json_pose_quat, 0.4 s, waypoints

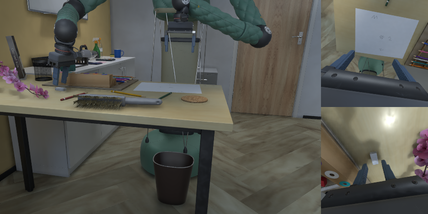R 837 -398 779, -3 -24 -97, 99 -12 0, 40. L 597 71 913, 0 0 -100, 0 -100 0, 110. Base. Camera 1739 190 958, -95 -17 -27, -18 98 2
{"right": {"position": [0.837, -0.398, 0.779], "rotation": [0.079, 0.741, 0.660, -0.093], "gripper": 0.040}, "left": {"position": [0.597, 0.071, 0.913], "rotation": [0.001, -1.000, -0.001, -0.001], "gripper": 0.110}, "base": [0.000, 0.000, 0.000]}

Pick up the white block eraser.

{"right": {"position": [0.839, -0.398, 0.759], "rotation": [0.079, 0.748, 0.652, -0.093]}, "left": {"position": [0.598, 0.071, 0.913]}}
